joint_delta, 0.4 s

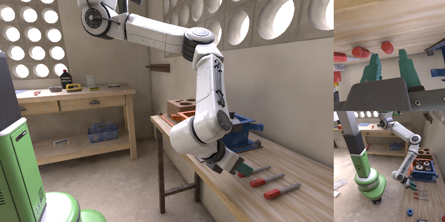R joints 31 77 123 84 -36 -91 45, 662 -414 34, 80 -1 -60, 1 100 0, 31. Torso joints 495. Base. Camera 304 -742 335, 34 90 -27, 93 -36 -3

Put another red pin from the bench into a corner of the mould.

R505483503479511510499500 B500500500
